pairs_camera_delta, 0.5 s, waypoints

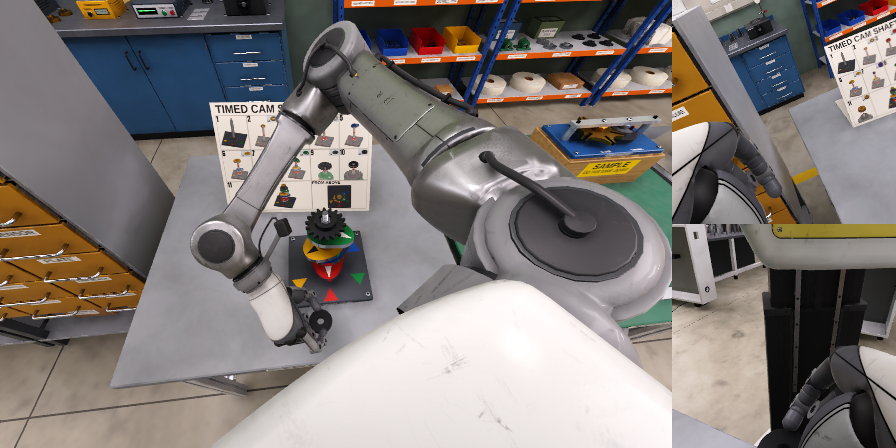R -27 182 492, 54 39 75, 24 78 -58, 20, tips 15 25 122, 17 74 124, 7 48 68, -11 46 60. L -511 111 225, 22 55 80, 17 79 -59, 34, tips 14 -16 125, 16 -86 126, 7 -47 80, -11 -44 71. Base. Head -37 53. Camera 616, 0 -60 -80

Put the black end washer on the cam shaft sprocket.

R: position x=-2 y=-75 z=-57 rotation rx=-0.4 ry=+12.9 rz=+16.9 grip=-15 thumb thumb_x=+1 thumb_y=+11 thumb_z=-2 index index_x=+2 index_y=-12 index_z=-4 middle middle_x=+0 middle_y=+0 middle_z=+0 ring ring_x=+0 ring_y=+0 ring_z=+0 | L: position x=+0 y=+0 z=+0 rotation rx=-0.1 ry=-0.1 rz=+0.1 grip=-1 thumb thumb_x=-1 thumb_y=+0 thumb_z=+0 index index_x=+0 index_y=+0 index_z=+1 middle middle_x=+0 middle_y=+0 middle_z=+0 ring ring_x=+0 ring_y=+0 ring_z=+0 | base forward=+0 left=+0 turn_left=+0.0
